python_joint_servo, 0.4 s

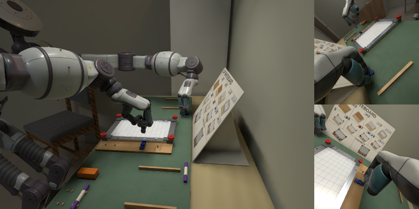R joints 147 52 -113 121 57 -65 80, 742 -167 880, 5 1 -100, 100 -2 5, 0, tips 32 57 101, 25 67 156, 8 54 99. L joints 120 32 -84 55 121 -85 -84, 895 195 815, 0 0 -100, 24 97 0, 10, tips 22 -37 153, 23 -79 155, 9 -54 93. Torso joints 280. Base. Camera 933 -871 1242, -16 93 -34, 99 16 -4
right.servo_j([2.558, 0.906, -1.977, 2.109, 1.002, -1.138, 1.396])
right.gripper.move(0.000)
right.move_thumb(0.032, 0.057, 0.101)
right.move_index(0.025, 0.067, 0.156)
right.move_middle(0.008, 0.054, 0.099)
left.servo_j([2.093, 0.560, -1.459, 0.952, 2.106, -1.477, -1.466])
left.gripper.move(0.010)
left.move_thumb(0.022, -0.037, 0.153)
left.move_index(0.023, -0.079, 0.155)
left.move_middle(0.009, -0.054, 0.093)
torso.move(0.280)
base.move(0.000, 0.000, 0.000)

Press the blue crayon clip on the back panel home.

right.servo_j([2.534, 0.933, -2.001, 2.182, 0.791, -1.138, 1.505])
right.move_thumb(0.030, 0.056, 0.100)
right.move_index(0.026, 0.059, 0.154)
right.move_middle(0.009, 0.054, 0.094)
left.servo_j([2.094, 0.561, -1.459, 0.953, 2.106, -1.477, -1.465])
left.move_index(0.023, -0.080, 0.155)
left.move_middle(0.009, -0.054, 0.094)
